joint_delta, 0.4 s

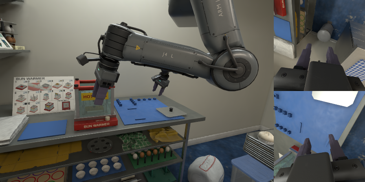R joints -46 -3 10 124 15 -56 89, 219 -380 217, 32 -29 -90, -86 31 -40, 48. L joints -29 -4 12 136 -65 -83 -78, 295 226 319, 35 0 -94, -70 66 -26, 42. Torso joints 774. Base. Camera -27 654 482, 36 -90 -25, -93 -38 5

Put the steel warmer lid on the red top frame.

R637443747353258448703500 L500507495499501502508500 B500500500
